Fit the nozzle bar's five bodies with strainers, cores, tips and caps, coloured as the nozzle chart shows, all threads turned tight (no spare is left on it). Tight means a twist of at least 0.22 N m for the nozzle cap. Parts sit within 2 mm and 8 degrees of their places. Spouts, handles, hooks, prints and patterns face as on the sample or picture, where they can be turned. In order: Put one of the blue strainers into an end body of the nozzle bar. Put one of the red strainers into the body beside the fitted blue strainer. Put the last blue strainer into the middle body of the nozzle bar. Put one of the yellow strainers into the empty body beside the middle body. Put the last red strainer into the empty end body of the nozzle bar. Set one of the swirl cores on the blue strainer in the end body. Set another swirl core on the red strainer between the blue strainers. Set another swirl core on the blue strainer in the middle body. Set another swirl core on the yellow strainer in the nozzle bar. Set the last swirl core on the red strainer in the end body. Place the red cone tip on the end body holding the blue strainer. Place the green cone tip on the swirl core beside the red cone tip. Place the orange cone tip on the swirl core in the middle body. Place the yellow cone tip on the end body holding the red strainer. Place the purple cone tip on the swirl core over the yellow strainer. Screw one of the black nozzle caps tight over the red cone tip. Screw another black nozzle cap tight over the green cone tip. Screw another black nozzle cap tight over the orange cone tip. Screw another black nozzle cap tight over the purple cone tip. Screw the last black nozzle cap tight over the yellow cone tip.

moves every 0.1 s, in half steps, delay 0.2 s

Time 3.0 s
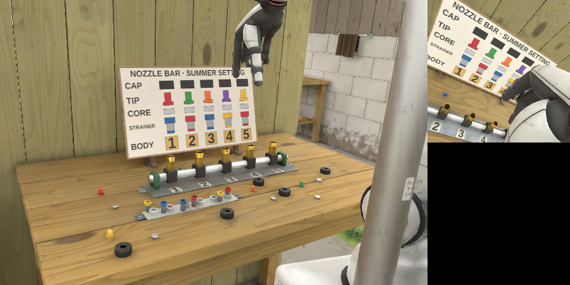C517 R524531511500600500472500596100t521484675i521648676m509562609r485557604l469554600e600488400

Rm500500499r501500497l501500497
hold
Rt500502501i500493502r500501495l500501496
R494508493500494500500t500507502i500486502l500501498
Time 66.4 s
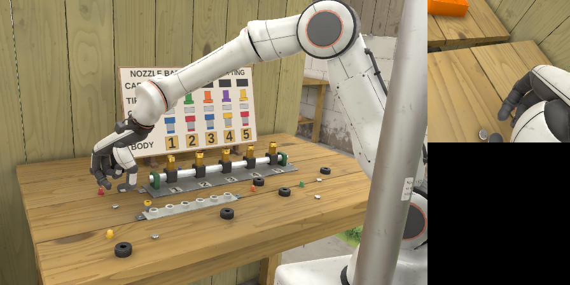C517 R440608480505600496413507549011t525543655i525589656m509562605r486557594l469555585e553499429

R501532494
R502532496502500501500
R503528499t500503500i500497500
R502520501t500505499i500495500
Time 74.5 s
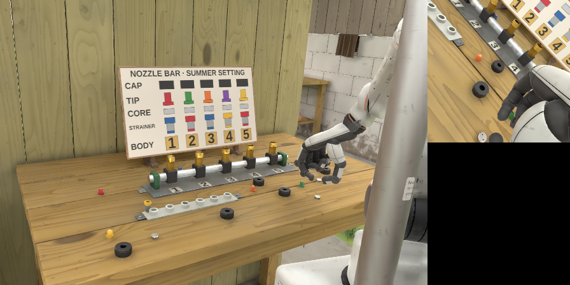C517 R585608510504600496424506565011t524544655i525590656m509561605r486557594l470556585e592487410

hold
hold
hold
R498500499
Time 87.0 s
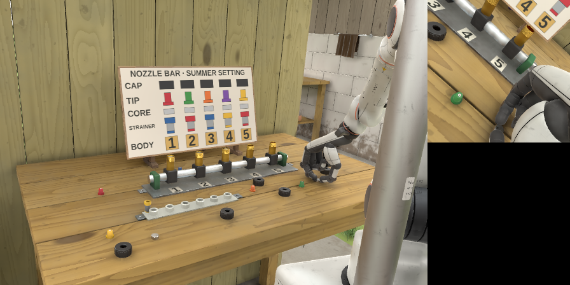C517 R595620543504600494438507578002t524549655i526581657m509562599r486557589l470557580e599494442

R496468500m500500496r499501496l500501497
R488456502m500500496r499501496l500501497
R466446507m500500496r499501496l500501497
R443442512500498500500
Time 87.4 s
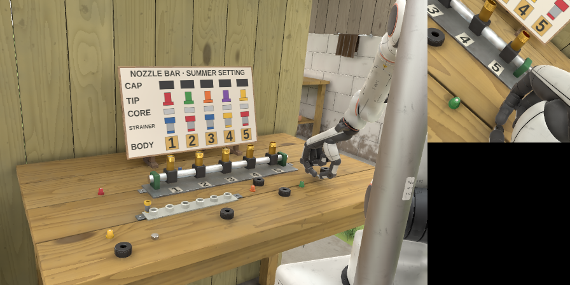C517 R594614544504600495438507578002t524549655i526581657m509562593r486558583l470558575e598492439

R428440517m500501497r500502498l500501498
R422440519
R420440518
R420440518499498502500m500501499r499502499
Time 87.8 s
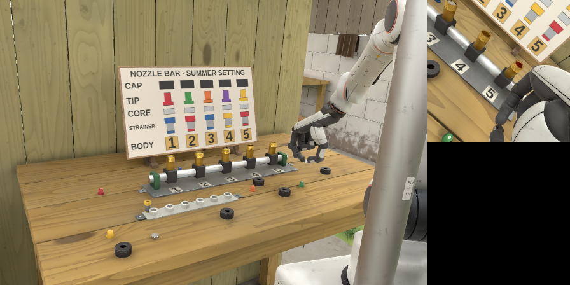C517 R581603547505600495437507578002t524549655i526581657m509563590r486559580l469559573e595491435

R420440520
R420442520
R420442520502498501500
R420448518
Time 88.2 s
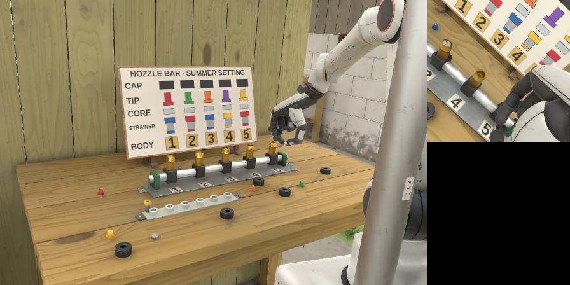C517 R563590552505600494437507577003t524549655i526581657m509564589r485561580l469560572e591491435

R418470519501498503500
R420496518
R436510516
R457508510
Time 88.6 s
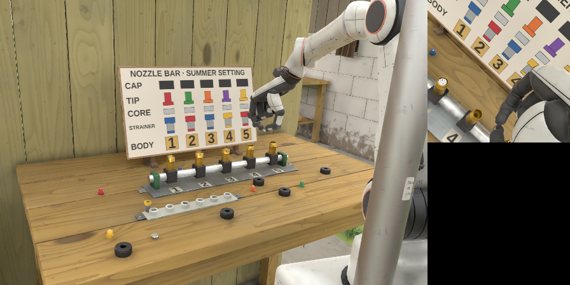C517 R545582556505600494436507576003t524549655i526581657m509564589r485561580l469560572e587492438

R479504504
hold
R503500499
hold
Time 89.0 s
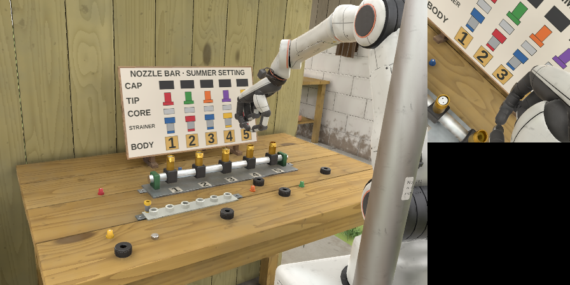C517 R537583559504600494435507576003t524549655i526581657m509564589r485561580l469560572e584494442

hold
hold
R503498499
R505498498
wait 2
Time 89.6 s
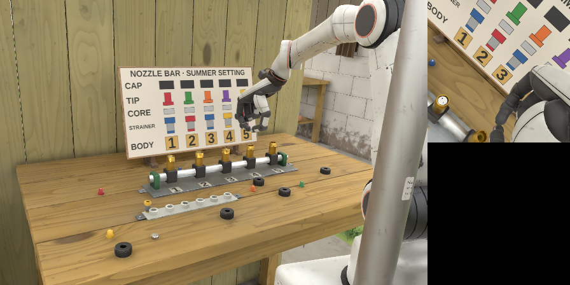C517 R537584559504600495435506576003t524549655i526581657m509564589r485561580l469560572e584494442

hold
R500508496
R497520492500498500500
R497530492
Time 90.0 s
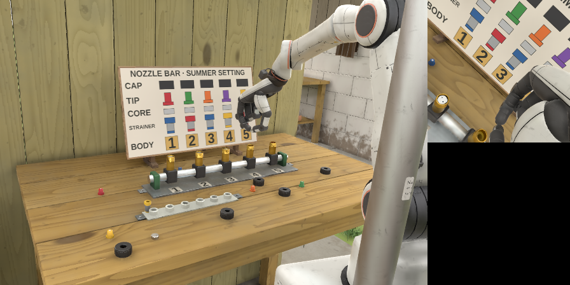C517 R537584559504600495435506576003t524549655i526581657m509564589r485561580l469560572e584494442

R498534495
R500532496
R502526496
R502520496
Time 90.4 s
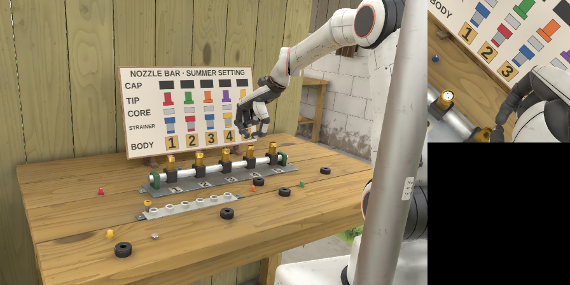C517 R536590558504600495435507576003t524549655i526581657m509564589r485561580l469560572e584494443

R501514498t501504498i501496498
R501508498t500501499i500499499
R501504498t500499500i500501500
Rt500499500i500502500
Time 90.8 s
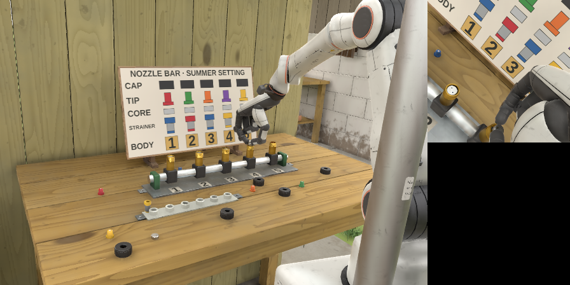C517 R536595557504600495435507576003t524549655i526581657m509564589r485561580l469560572e583495444

Rt500498500i500503500
Rt500497500i499504501
Rt500498500
Ri499503501
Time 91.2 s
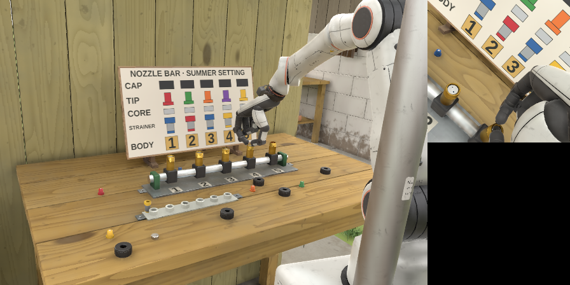C517 R536596558504600495435506576005t524547655i526583657m509564589r485561580l469560572e583495444

hold
Rt500501500i500502501r501500500l499500500
Ri500501500m500498507r501497504l500497504
R501494498t500499500i500502499m500499508r501497509l500498504
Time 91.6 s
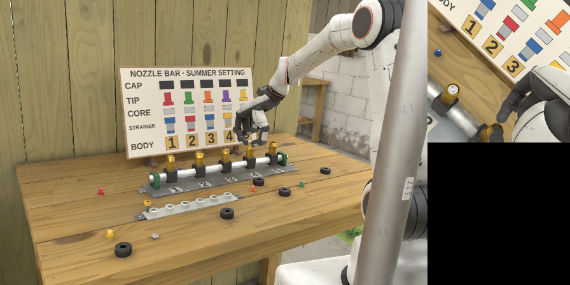C517 R536596557504600495435507576008t524546655i525586657m509564589r485561580l469560572e583495444

R500476496t500497500i499503499m500499508r500497509l501499506
R495460487m500500509r499499504l501499503
R479464458500496500500m500500508r499500503l502497505
R463478430500492500500m500499505r500500503l501498506
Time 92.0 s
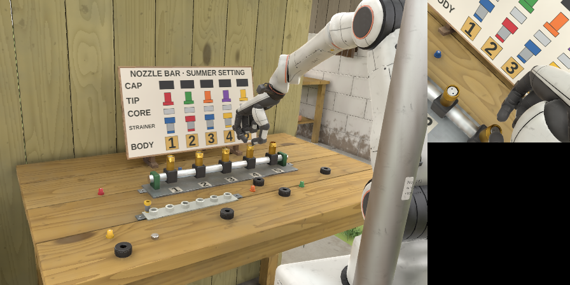C517 R536591556504600495435506576010t524544655i525589657m509562599r486557589l469557578e584494442

R453492412500490500500m500500503
R450496409500490500500r500500503
R448502408498490499500
R449506406498490499500r500500502
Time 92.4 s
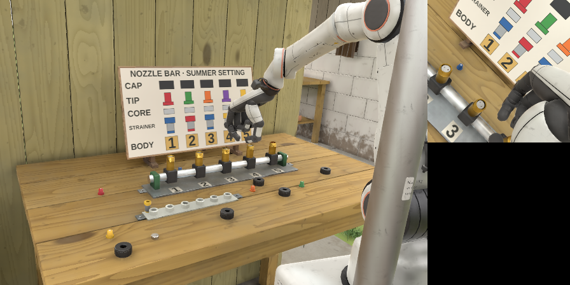C517 R526589539504600496430506571011t524543655i525590657m509561604r486557592l469555584e585490430

R451512407497490501500
R451516407497490501500
R450518409497490501500
R450516409497490501500
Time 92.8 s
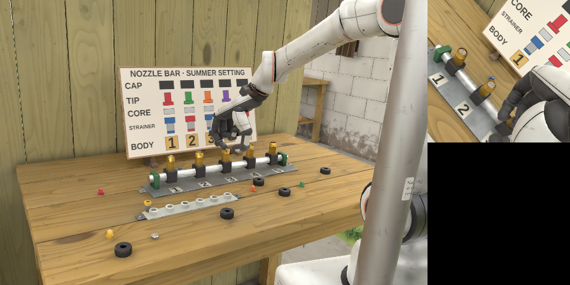C517 R514591519505600496425507566011t524543655i525590657m509562605r486557594l469555584e587488419

R451516412499492502500
R450516409499492502500
R450516409497490501500
R450516409497490501500
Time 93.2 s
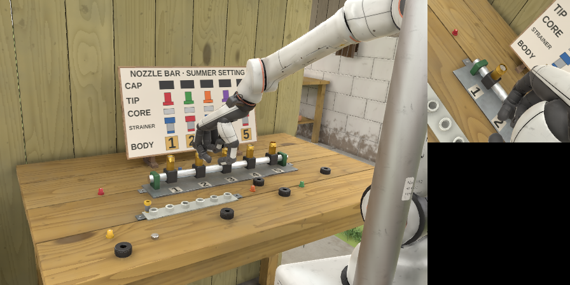C517 R503595499505600497421506561011t524543655i525590657m509562605r486557594l469555584e590488413

R450518409497490501500
R450518409497490501500
R449516411499490502500
R449516411499490502500
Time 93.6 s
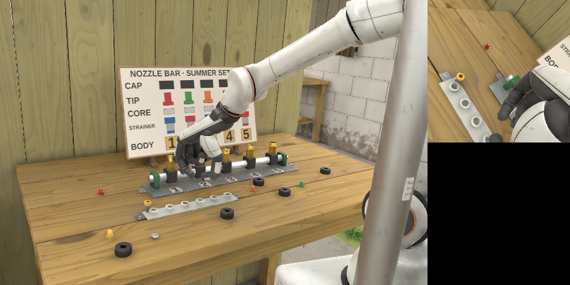C517 R491600479506600497416507554011t524543655i525590657m509562605r486557594l469555584e591487411

R450516409497490501500
R452518410497492501500
R454518415497492503500
R457520423497492503500
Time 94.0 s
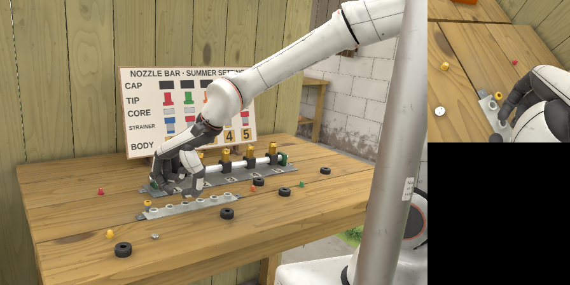C517 R481603462507600497413507549011t524543655i525590657m509562605r486557594l469555584e590487411

R465520439499494502500
R477514457499494502500
R488506477
hold
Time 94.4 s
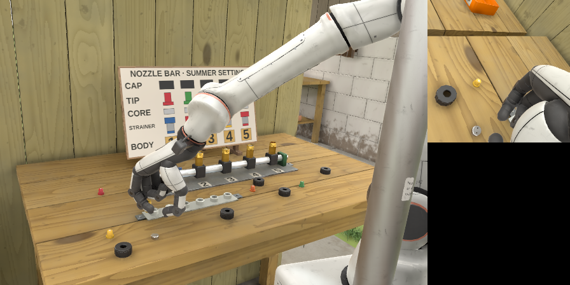C517 R473607447506600498411507544011t524543655i525590657m509562605r486557594l469555584e586488412

hold
hold
hold
hold
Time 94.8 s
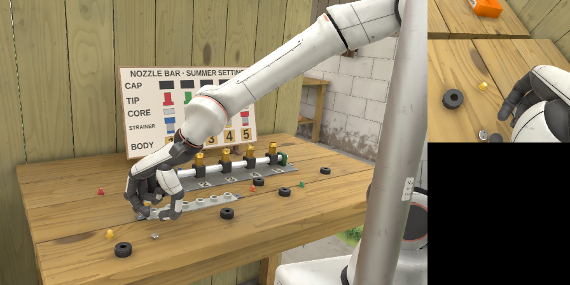C517 R471608445506600497410507543011t524543655i525590657m509562605r486557594l469555584e585488412

hold
R501500503
hold
hold
hold
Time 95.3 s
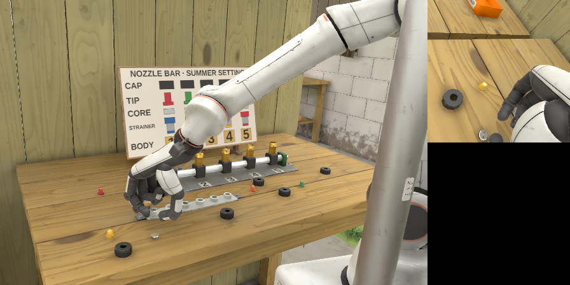C517 R471608445506600497410507543011t524543655i525590657m509562605r486557594l469555584e585488412

R502510496
R501522492
R501532492
R501534494
R502532496
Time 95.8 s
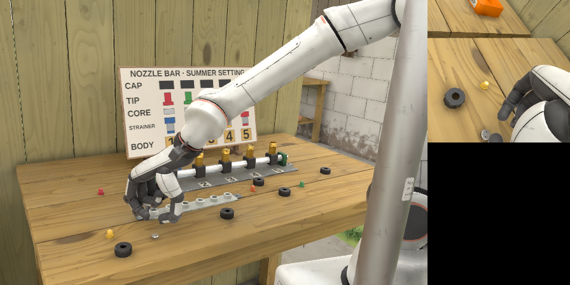C517 R471610445506600497410507543011t524543655i525590657m509562605r486557594l469555584e583488412

R503526499t500503500i501497500
R503520499t500505500i501494500
R502514501
R502508501t500503500i500494500
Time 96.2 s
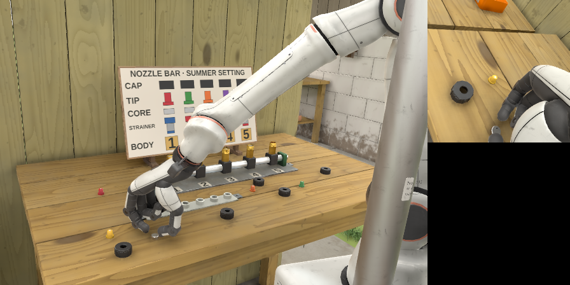C517 R471618444506600497410507543009t524545655i525589657m509562605r486557594l469555584e578489414

Rt500502500i500494500
Rt500502500i501494500
Rt500499500i501494500
Rt500501498i500498498r500500499
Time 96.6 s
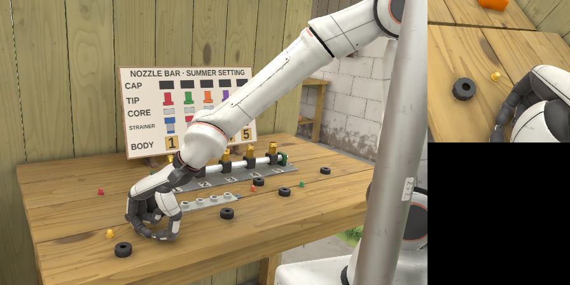C517 R471620444506600497410507543002t524548655i525582658m509562605r486557594l469555584e578489414

Rt500504497i500497497m500500496r500500496l501501497
Rt501506497l501501496
Rt501506498i501495498m500500495r500500496
R502496501m500500495r500500496l501501496
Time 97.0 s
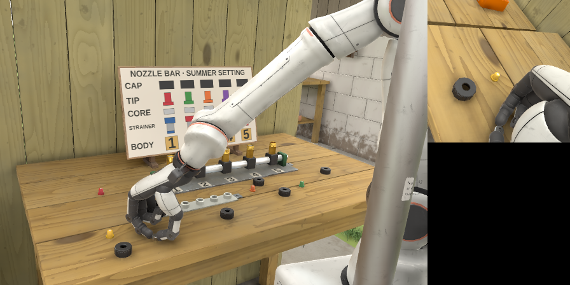C517 R471620444506600497410507543003t524547654i526581657m509562603r486557591l470556583e578489414

R502490501r500500496
R502480501m500500496r500501496l501501497
R508468508500502500500m500500496r500501496l500501497
R516460520500504500500
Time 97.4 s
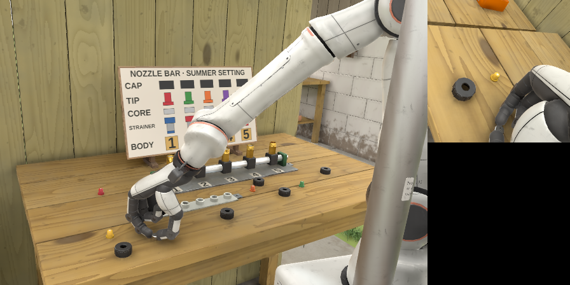C517 R471619444506600497410507543002t525548655i526581657m509562598r486557587l470557578e578489414

R532462546500506500500m500500496r499501496l500501497
R549470569498508499500m500500496l500501497
R557474581498510499500
R559474586500510500500m500502498r500502498l500501498
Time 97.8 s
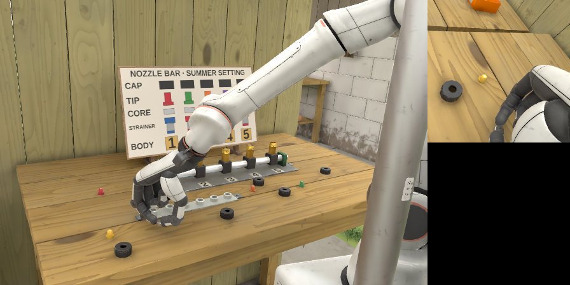C517 R476611451505600497412506546002t525548655i526581657m509562592r486558582l470558574e587488412

R561474587501510498500
R563476588501512498500
R562476589503512499500
R562476589503512497500
